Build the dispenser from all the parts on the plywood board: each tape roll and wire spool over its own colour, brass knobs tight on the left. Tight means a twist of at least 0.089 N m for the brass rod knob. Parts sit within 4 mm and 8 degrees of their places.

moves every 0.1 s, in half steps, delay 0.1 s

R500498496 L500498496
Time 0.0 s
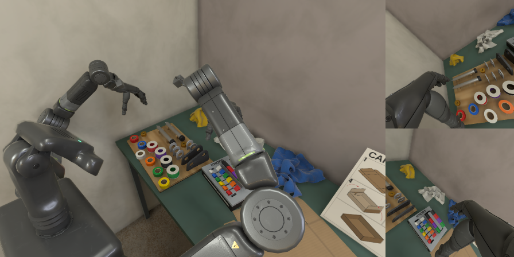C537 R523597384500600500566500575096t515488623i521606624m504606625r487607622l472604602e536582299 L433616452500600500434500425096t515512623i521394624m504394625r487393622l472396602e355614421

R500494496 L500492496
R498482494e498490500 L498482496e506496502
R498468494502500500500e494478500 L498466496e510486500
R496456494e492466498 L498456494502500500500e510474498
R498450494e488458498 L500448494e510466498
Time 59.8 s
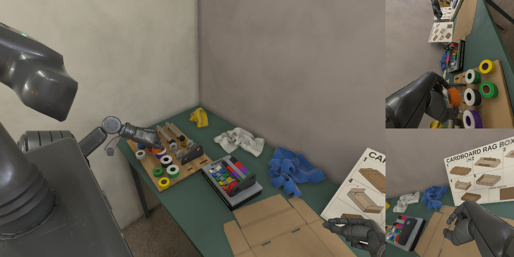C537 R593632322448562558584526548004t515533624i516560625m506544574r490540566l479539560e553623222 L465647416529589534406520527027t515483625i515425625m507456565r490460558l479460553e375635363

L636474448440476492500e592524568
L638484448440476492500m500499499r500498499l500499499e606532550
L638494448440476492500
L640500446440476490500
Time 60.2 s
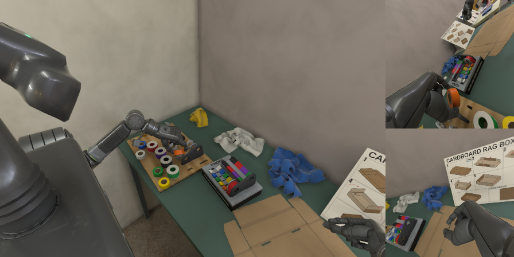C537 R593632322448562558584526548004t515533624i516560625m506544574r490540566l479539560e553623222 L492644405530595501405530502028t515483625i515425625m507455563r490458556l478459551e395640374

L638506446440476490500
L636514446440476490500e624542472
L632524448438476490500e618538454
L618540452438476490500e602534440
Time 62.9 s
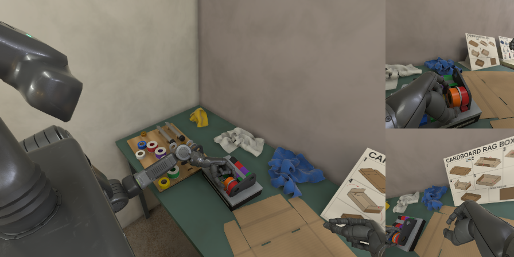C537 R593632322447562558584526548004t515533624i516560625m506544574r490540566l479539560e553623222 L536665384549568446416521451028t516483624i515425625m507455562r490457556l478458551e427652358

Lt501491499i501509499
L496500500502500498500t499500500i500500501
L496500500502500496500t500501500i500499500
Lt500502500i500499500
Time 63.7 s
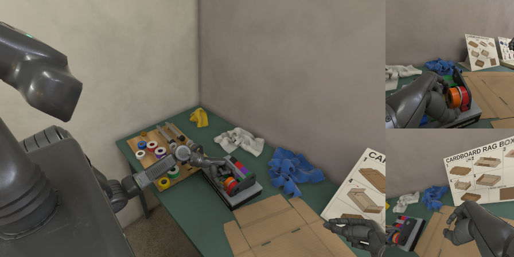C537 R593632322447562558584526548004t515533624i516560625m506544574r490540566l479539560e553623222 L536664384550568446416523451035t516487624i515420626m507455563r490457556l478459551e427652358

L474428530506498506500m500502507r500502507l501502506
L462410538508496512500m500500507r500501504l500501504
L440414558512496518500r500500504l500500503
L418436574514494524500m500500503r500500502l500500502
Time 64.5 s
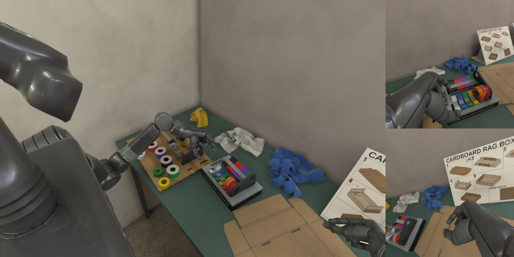C537 R593632322447562558584526548004t515533624i516560625m506544574r490540566l479539560e553623222 L509645410535586462415511448038t515490624i515417626m507456574r490459565l478461558e413642378

L400520586516494524500r500501501l500500501e442468532
L406536582516494524500
L418556572514496524500
L432570560514496522500
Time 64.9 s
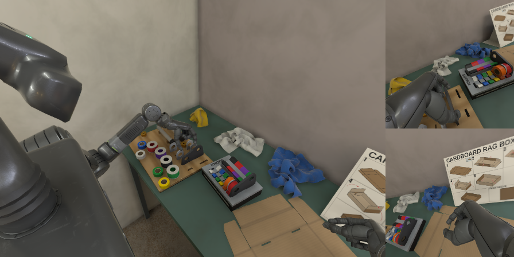C537 R593632322447562558584526548004t515533624i516560625m506544574r490540566l479539560e553623222 L490652426521594472416503446038t515490624i515417626m507456574r490460566l478461559e403637383

L454566540510496516500
L474552522508496510500
L488532508
L494518502
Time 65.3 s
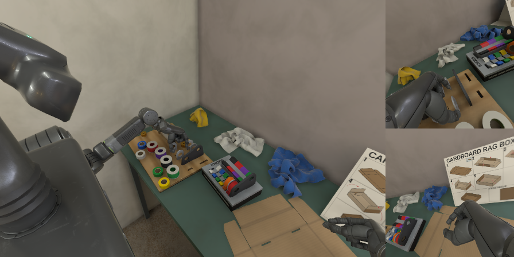C537 R593632322447562558584526548004t515533624i516560625m506544574r490540566l479539560e553623222 L483663432514596478417499444038t515490624i515417626m507456574r490460566l478461559e399637381

L498504500502500502500
hold
hold
hold
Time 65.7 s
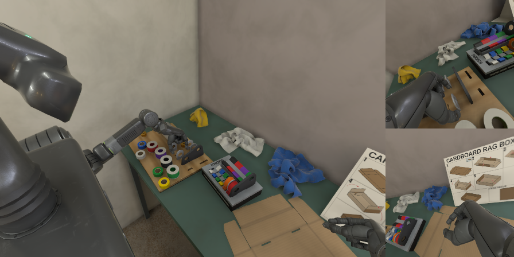C537 R593632322447562558584526548004t515533624i516560625m506544574r490540566l479539560e553623222 L483664432513597478417499444038t515490624i515417626m507456574r490460566l478461559e399637381

hold
hold
L502498498
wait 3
Lt500497500i500502500
hold
Lt500495500i500505500m500500497r500500498l501500498
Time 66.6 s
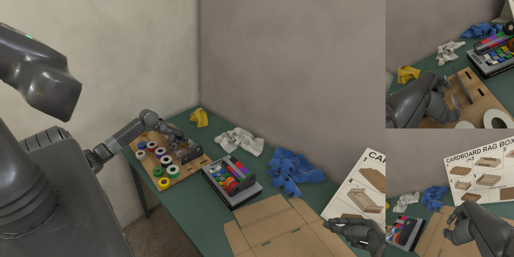C537 R593632322447562558584526548004t515533624i516560625m506544574r490540566l479539560e553623222 L483664432513597478417499444036t515488624i515418626m507456574r490460566l478461559e399637381

Lt500499500i500501500m499500500r499500500l501500500
L500500500t500495500i500505500m500500499r500500499l500500499
L500510500t500501500i500499500m500500502r500500501l500500501
L500522500t500501500i500499500m500500501
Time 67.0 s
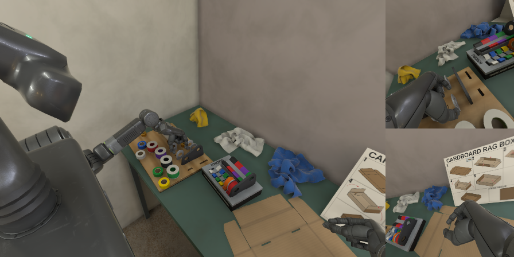C537 R593632322447562558584526548004t515533624i516560625m506544574r490540566l479539560e553623222 L483665433514597478417499444030t515484624i515422626m506456573r490460565l479461558e399637381

L498530498
L498530498
L498518498
hold
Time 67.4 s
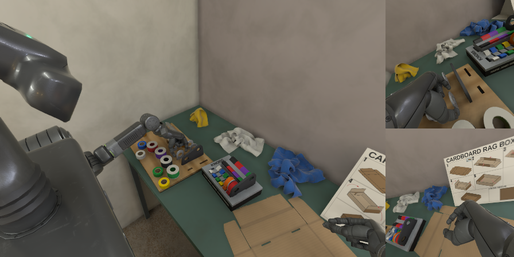C537 R593632322447562558584526548004t515533624i516560625m506544574r490540566l479539560e553623222 L483670432513597478417499444033t515486624i515420626m506456574r490460566l479461559e399638380

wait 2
Lt500495500i500505500
hold
Lt500495500i500505500
Lt500496500i500506500
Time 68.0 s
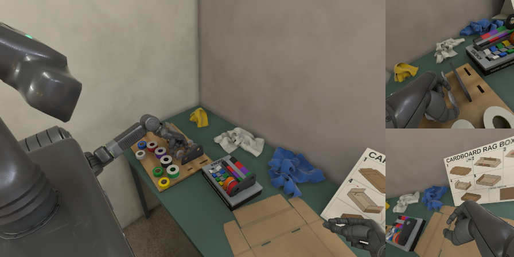C537 R593632322447562558584526548004t515533624i516560625m506544574r490540566l479539560e553623222 L483670432513597478417499444027t515482624i515424626m506456574r490460566l479461559e399638379

Lt500496500i500506500
Lt500501500i500502500
Lt500496499i500505499m500500499r500500499
Lt500495499m500500497r500500497l500500498
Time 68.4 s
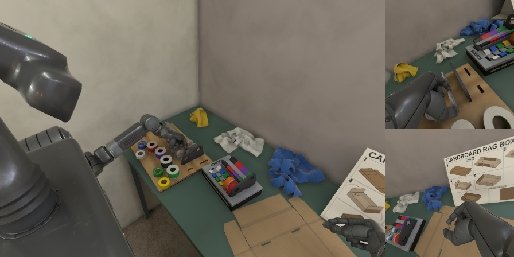C537 R593632322447562558584526548004t515533624i516560625m506544574r490540566l479539560e553623222 L483670432513597478417499444025t515482625i515427626m506456574r490460566l479461559e399638380

L500488500t500493499i500506499
L500466500500500498500m500500497r500500497l501500497
L504436496m500500497r500500497
L510408490m500500497r500499498l500499498
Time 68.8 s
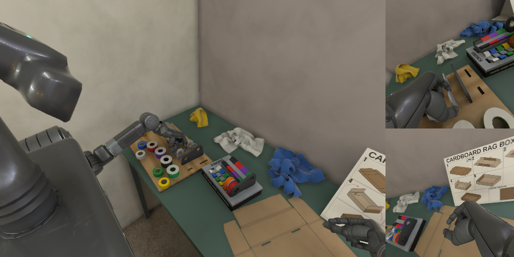C537 R593632322447562558584526548004t515533624i516560625m506544574r490540566l479539560e553623222 L484664432514597478417500444024t515481624i515428626m506456570r490460562l479461556e399637381

L524390478500502500500m500500497r500499498l500499498
L540384464e534480536
L560402446500504500500
L580428428500504500500
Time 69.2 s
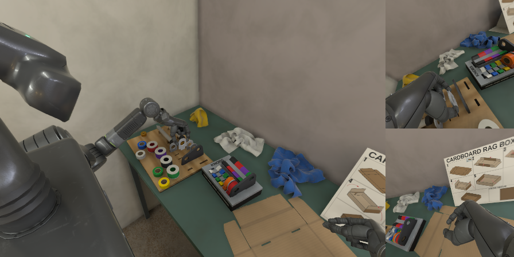C537 R593632322448562558584526548004t515533624i516560625m506544574r490540566l479539560e553623222 L491644426514597479417500445024t515481624i515428626m506456567r490459560l479460554e405633388

L594456416
L600476412500504500500
L600490410
L600500410500504498500
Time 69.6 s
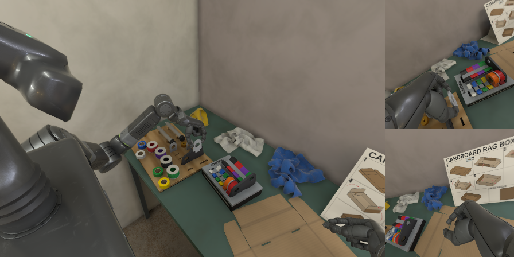C537 R593632322447562558584526548004t515533624i516560625m506544574r490540566l479539560e553623222 L510638409513597478415499447024t515481624i515428626m506456567r490459560l479460554e420634389

L602510410498504498500
L598522412500504498500
L582540426500504498500
L556556446
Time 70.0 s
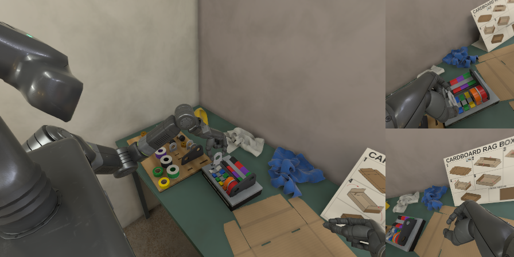C537 R594632322447562558584526548004t515533624i516560625m506544574r490540566l479539560e553623222 L529642392513597478414500449024t515481624i515428626m506456567r490459560l479460554e436638383

L532562468
L516556480
L510544488500502500500
L506534490
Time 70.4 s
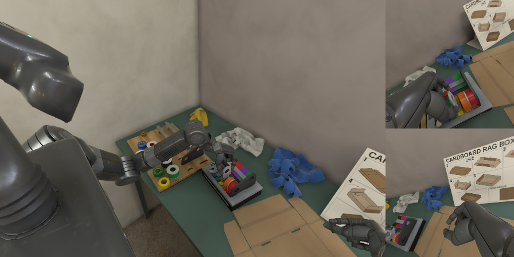C537 R593632322447562558584526548004t515533624i516560625m506544574r490540566l479539560e553623222 L535654387513597478413500450024t515481624i515428626m506456567r490459560l479460554e437641378

L504524494
L500514496
L500506500
L498502500
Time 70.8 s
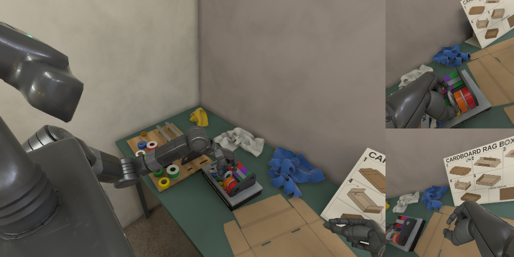C537 R593632322447562558584526548004t515533624i516560625m506544574r490540566l479539560e553623222 L536657386513597478413500450024t515481624i515428626m506456567r490459560l479460554e436642377

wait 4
L496498500
L494498502
hold
hold
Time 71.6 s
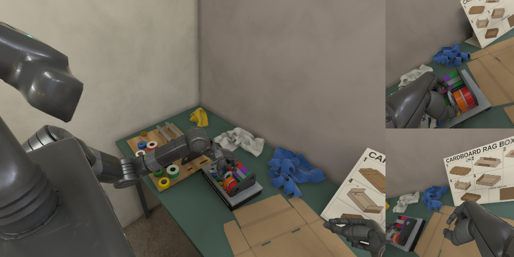C537 R593632322447562558584526548004t515533624i516560625m506544574r490540566l479539560e553623222 L535658387513597478413500450024t515481624i515428626m506456567r490459560l479460554e436642377

hold
L498500496
L500502492
L500506494
L498510498
